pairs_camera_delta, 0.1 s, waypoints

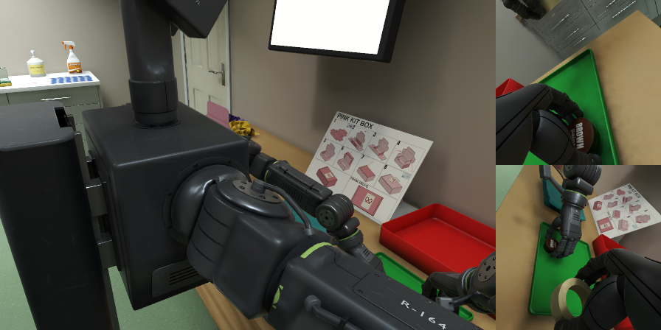R 337 268 623, 0 89 46, 0 -46 89, 47, tips 13 7 104, 18 66 105, 3 68 105, -11 62 102, -23 63 92. L 268 299 816, 0 92 40, -77 -26 59, 48, tips 13 -8 105, 18 -69 106, 3 -68 105, -11 -67 102, -22 -68 93. Base. Camera 1379, 0 -92 -40

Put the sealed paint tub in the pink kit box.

R: position x=+0 y=+0 z=+1 rotation rx=-0.4 ry=-0.2 rz=+0.2 grip=-14 thumb thumb_x=+1 thumb_y=+12 thumb_z=-1 index index_x=+0 index_y=-8 index_z=-1 middle middle_x=+0 middle_y=-3 middle_z=+0 ring ring_x=+0 ring_y=-1 ring_z=+0 little little_x=+0 little_y=+0 little_z=+0 | L: position x=+0 y=+2 z=+1 rotation rx=+0.0 ry=+0.0 rz=+0.0 grip=-10 thumb thumb_x=+0 thumb_y=-5 thumb_z=+0 index index_x=+0 index_y=+6 index_z=+0 middle middle_x=+0 middle_y=+6 middle_z=+0 ring ring_x=+0 ring_y=+7 ring_z=+0 little little_x=-1 little_y=-6 little_z=-2 | base forward=+0 left=+1 turn_left=+0.0
